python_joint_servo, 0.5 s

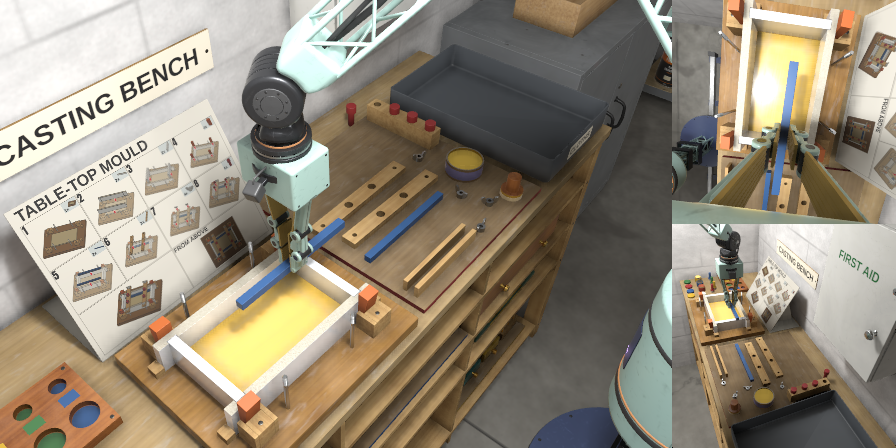R joints -35 34 101 -1 45 127, 653 435 162, 0 -2 -100, 100 -2 0, 14. Torso joints 131. Camera 85 977 996, 47 -54 -70, -76 -65 0
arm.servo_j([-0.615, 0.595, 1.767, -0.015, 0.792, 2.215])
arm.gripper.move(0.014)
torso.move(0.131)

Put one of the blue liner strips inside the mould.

arm.servo_j([-0.681, 0.690, 1.622, 0.000, 0.831, 2.279])
arm.gripper.move(0.009)
